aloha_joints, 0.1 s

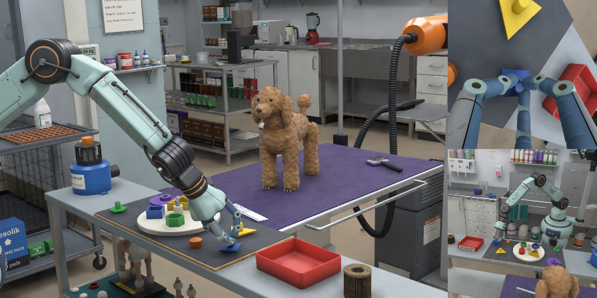R joints 35 43 87 52 26 -16, 578 -328 48, 51 -1 -86, 41 -87 26, 10, tips 0 -16 146, 7 4 143, -11 9 146. Torso joints 285. Base. Camera 40 -1560 597, 39 89 -24, 91 -41 -5
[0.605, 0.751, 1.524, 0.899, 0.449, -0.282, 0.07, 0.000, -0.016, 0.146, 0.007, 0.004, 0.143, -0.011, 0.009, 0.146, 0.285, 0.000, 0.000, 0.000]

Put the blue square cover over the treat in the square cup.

[0.608, 0.710, 1.525, 0.840, 0.476, -0.218, 0.00, 0.000, -0.008, 0.142, 0.004, 0.002, 0.142, -0.004, 0.001, 0.142, 0.285, 0.000, 0.000, 0.000]
